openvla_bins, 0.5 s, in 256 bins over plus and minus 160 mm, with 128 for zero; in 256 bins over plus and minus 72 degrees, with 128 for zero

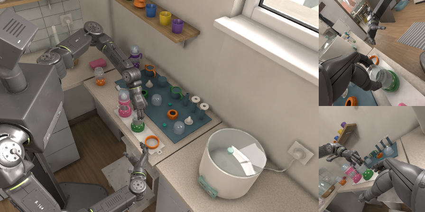R -117 196 1108, -61 -49 62, 79 -41 45, 76, tips 13 -5 104, 18 84 106, 3 84 106, -10 84 102, -23 82 89. L -109 43 1230, -5 70 72, -46 -65 60, 41, tips 13 -10 105, 20 -64 105, 5 -63 105, -8 -35 48, -18 -35 43. Base. Camera 1028, 5 -69 -72

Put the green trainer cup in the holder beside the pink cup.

128 128 128 128 128 128 242 128 128 128 128 128 128 128 128 128 128 128 128 128 128 128 129 127 128 128 128 128 157 128 141 129 129 119 129 128 120 129 128 128 128 128 128 128 128 128 128
